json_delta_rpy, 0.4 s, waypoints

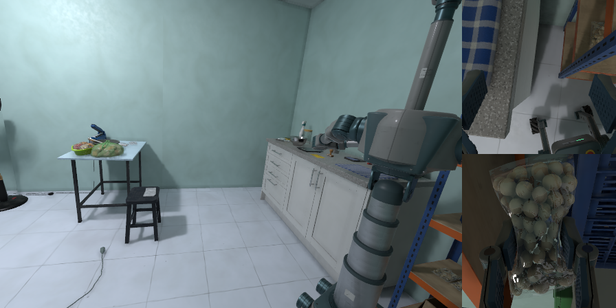R 410 -346 300, 96 -24 11, 11 -3 -99, 41. L 466 132 295, 63 -16 -76, -25 -97 0, 96. Base. Camera -956 -221 584, 56 79 -25, 82 -56 9

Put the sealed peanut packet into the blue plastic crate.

{"right": {"position": {"x": 28.5, "y": 3.9, "z": 8.4}, "rotation": {"roll": -0.1, "pitch": -0.4, "yaw": -1.5}}, "left": {"position": {"x": 0.0, "y": 0.6, "z": -0.1}, "rotation": {"roll": -0.1, "pitch": 0.0, "yaw": 0.0}}, "base": {"forward": 0.0, "left": 0.5, "turn_left": 0.0}}
